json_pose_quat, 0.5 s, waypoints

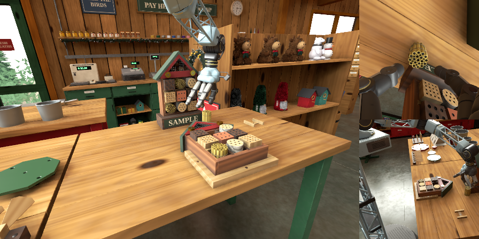R 643 -380 120, 10 2 -99, 10 99 3, 57, tips 0 -41 175, 30 125 157, 0 40 178, -30 124 157. Base. Camera 272 388 325, 55 -77 -33, -82 -57 -5
{"arm": {"position": [0.643, -0.380, 0.120], "rotation": [0.052, 0.051, 0.997, 0.015], "gripper": 0.057, "thumb": [0.000, -0.041, 0.175], "index": [0.030, 0.125, 0.157], "middle": [0.000, 0.040, 0.178], "ring": [-0.030, 0.124, 0.157]}, "base": [0.000, 0.000, 0.000]}

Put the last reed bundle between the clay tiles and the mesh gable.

{"arm": {"position": [0.644, -0.381, 0.077], "rotation": [0.050, 0.052, 0.997, 0.011], "gripper": 0.061, "thumb": [0.000, -0.043, 0.175], "middle": [0.000, 0.041, 0.178]}}
